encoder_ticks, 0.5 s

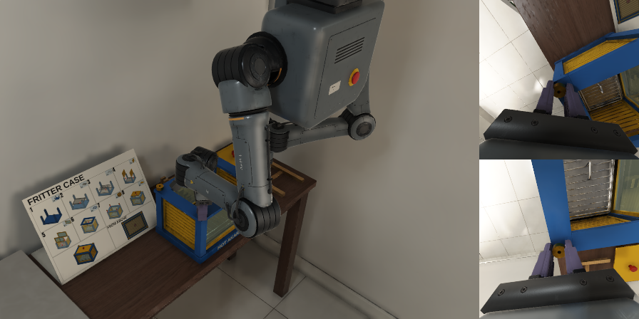R joints -15 16 -54 111 69 -88 75, 209 -102 215, 0 0 -100, 100 2 0, 25. L joints -27 10 -7 115 -69 -84 -50, 208 177 216, 0 0 -100, 78 -63 0, 23. Torso joints 775. Base. Camera -546 985 1195, 50 -65 -57, -76 -65 7
1881,2234,1438,3311,2833,1051,2906,25,1743,2159,1971,3362,1268,1092,1481,23,775,0,0,2048

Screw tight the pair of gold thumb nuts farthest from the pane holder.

1886,2236,1430,3311,2847,1051,3602,16,1745,2157,1973,3362,1263,1089,783,18,776,0,0,2048
